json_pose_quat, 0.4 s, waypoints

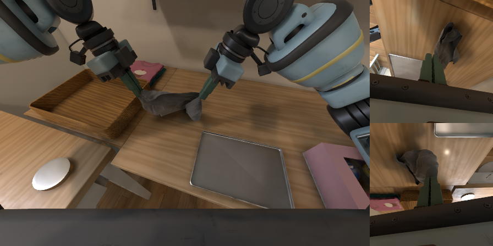R 496 -55 166, 1 39 -92, -100 2 0, 1. L 507 140 166, -8 -35 -93, 97 -24 1, 2. Base. Head 0 52. Camera 203 0 401, 62 0 -79, 0 -100 0
{"right": {"position": [0.496, -0.055, 0.166], "rotation": [0.143, -0.685, 0.701, 0.137], "gripper": 0.001}, "left": {"position": [0.507, 0.140, 0.166], "rotation": [0.116, 0.774, 0.607, -0.140], "gripper": 0.002}, "base": [0.000, 0.000, 0.000], "head": [0.000, 0.908]}

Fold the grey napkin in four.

{"right": {"position": [0.481, -0.061, 0.197], "rotation": [0.155, -0.678, 0.704, 0.145], "gripper": 0.000}, "left": {"position": [0.493, 0.144, 0.197], "rotation": [0.134, 0.740, 0.642, -0.152], "gripper": 0.000}, "head": [-0.001, 0.908]}
